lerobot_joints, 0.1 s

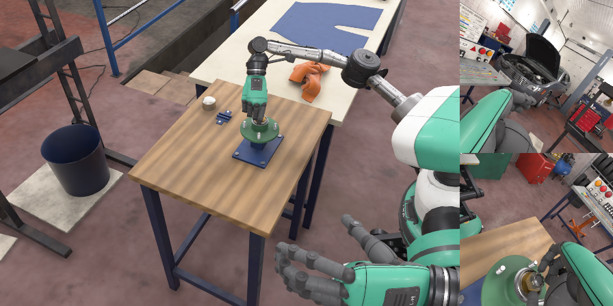R joints 125 44 -96 60 135 -96 -79, 593 -239 982, 1 0 -100, -19 98 0, 18, tips 17 24 106, 17 70 108, 6 44 74, -10 40 66, -22 39 60. L joints 67 77 29 115 82 -88 91, 401 381 1323, 73 -64 -25, -68 -71 -17, 96, tips 15 12 123, 21 -106 124, 4 -106 125, -13 -107 122, -28 -104 102. Torso joints 132. Base. Camera 440 675 1763, 19 -68 -71, -97 -25 -1
{"right_j1.pos": 124.6, "right_j2.pos": 43.7, "right_j3.pos": -96.5, "right_j4.pos": 59.9, "right_j5.pos": 135.5, "right_j6.pos": -95.9, "right_j7.pos": -79.1, "right_grip.pos": 19, "right_thumb_x.pos": 17.1, "right_thumb_y.pos": 23.6, "right_thumb_z.pos": 106.5, "right_index_x.pos": 16.8, "right_index_y.pos": 70.4, "right_index_z.pos": 107.7, "right_middle_x.pos": 6.5, "right_middle_y.pos": 43.7, "right_middle_z.pos": 74.2, "right_ring_x.pos": -9.9, "right_ring_y.pos": 40.0, "right_ring_z.pos": 65.9, "right_little_x.pos": -21.7, "right_little_y.pos": 38.8, "right_little_z.pos": 59.5, "left_j1.pos": 66.5, "left_j2.pos": 77.2, "left_j3.pos": 29.0, "left_j4.pos": 114.6, "left_j5.pos": 82.5, "left_j6.pos": -88.0, "left_j7.pos": 90.8, "left_grip.pos": 100, "left_thumb_x.pos": 15.0, "left_thumb_y.pos": 12.0, "left_thumb_z.pos": 123.1, "left_index_x.pos": 21.1, "left_index_y.pos": -105.6, "left_index_z.pos": 124.2, "left_middle_x.pos": 4.0, "left_middle_y.pos": -106.2, "left_middle_z.pos": 125.3, "left_ring_x.pos": -12.6, "left_ring_y.pos": -106.9, "left_ring_z.pos": 121.5, "left_little_x.pos": -28.1, "left_little_y.pos": -104.4, "left_little_z.pos": 102.2, "t1.pos": 131.6, "forward.pos": 0.0, "left.pos": 0.0, "turn_left.pos": 0.0}

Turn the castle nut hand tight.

{"right_j1.pos": 123.3, "right_j2.pos": 36.1, "right_j3.pos": -96.3, "right_j4.pos": 49.1, "right_j5.pos": 136.0, "right_j6.pos": -107.5, "right_j7.pos": -93.6, "right_grip.pos": 19, "right_thumb_x.pos": 17.2, "right_thumb_y.pos": 23.5, "right_thumb_z.pos": 106.5, "right_index_x.pos": 16.5, "right_index_y.pos": 70.2, "right_index_z.pos": 107.6, "right_middle_x.pos": 5.7, "right_middle_y.pos": 43.7, "right_middle_z.pos": 73.8, "right_ring_x.pos": -10.0, "right_ring_y.pos": 40.8, "right_ring_z.pos": 65.2, "right_little_x.pos": -21.5, "right_little_y.pos": 38.8, "right_little_z.pos": 59.6, "left_j1.pos": 66.7, "left_j2.pos": 77.4, "left_j3.pos": 29.0, "left_j4.pos": 114.5, "left_j5.pos": 82.6, "left_j6.pos": -87.9, "left_j7.pos": 90.9, "left_grip.pos": 100, "left_thumb_x.pos": 15.0, "left_thumb_y.pos": 12.0, "left_thumb_z.pos": 123.1, "left_index_x.pos": 21.1, "left_index_y.pos": -105.6, "left_index_z.pos": 124.2, "left_middle_x.pos": 4.0, "left_middle_y.pos": -106.2, "left_middle_z.pos": 125.3, "left_ring_x.pos": -12.6, "left_ring_y.pos": -106.9, "left_ring_z.pos": 121.5, "left_little_x.pos": -28.1, "left_little_y.pos": -104.4, "left_little_z.pos": 102.2, "t1.pos": 131.3, "forward.pos": 0.0, "left.pos": 0.0, "turn_left.pos": 0.0}
